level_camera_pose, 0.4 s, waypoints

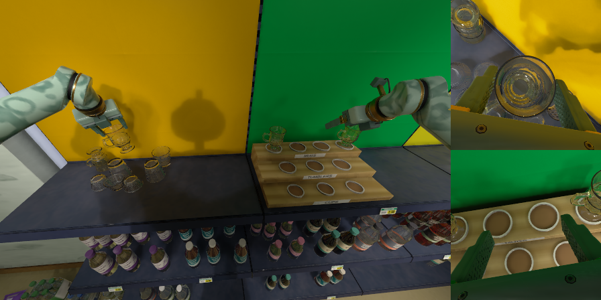R 422 254 495, -5 70 71, 99 -5 12, 82. L -421 277 500, -19 85 49, 83 -13 55, 67. Base. Camera 500, 0 60 80, 100 0 0
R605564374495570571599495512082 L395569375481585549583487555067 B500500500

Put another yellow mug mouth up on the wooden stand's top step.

R569564360471576558588496548086 L430570360520584551589463526057
